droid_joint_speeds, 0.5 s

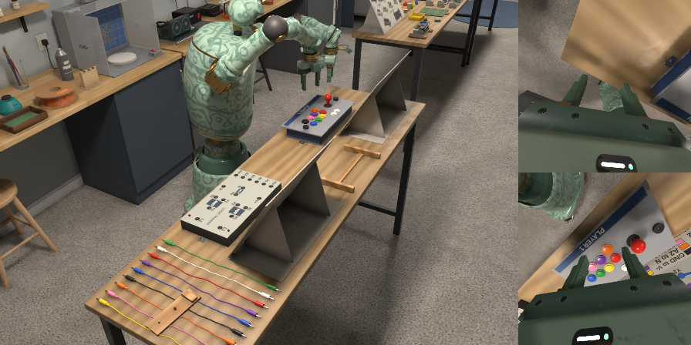R joints 149 7 -122 105 -68 72 101, 440 -6 166, 1 2 -100, 73 68 2, 60. L joints 104 56 -87 110 129 -114 90, 498 268 93, -1 0 -100, -2 -100 0, 60. Torso joints 209. Base. Camera 698 -1941 1035, -21 80 -56, 97 22 -5

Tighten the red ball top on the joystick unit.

[0.00, 0.01, 0.00, 0.01, 0.00, -0.01, 0.01, 0.45, 0.00, 0.00, 0.00, 0.00, 0.00, 0.00, 0.00, 0.46, 0.000, 0.000, 0.000, 0.000]
